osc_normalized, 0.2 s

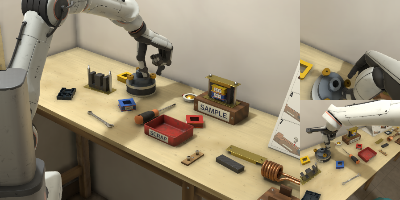R 644 -421 89, 1 1 -100, 48 -88 0, 18, tips 21 38 177, 22 95 178, 9 61 104, -14 57 94, -30 56 85. Base. Camera -1066 -262 799, 90 -8 -43, -8 -100 1

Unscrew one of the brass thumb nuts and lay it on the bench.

[-0.002, -0.003, -0.006, -0.002, -0.005, -0.270, 0.73, 0.000, 0.000, 0.000, 0.000, 0.000, 0.000, 0.000, 0.000, 0.000, 0.000, 0.000, 0.000, 0.000, 0.000, 0.000, 0.000, 0.000, 0.000]
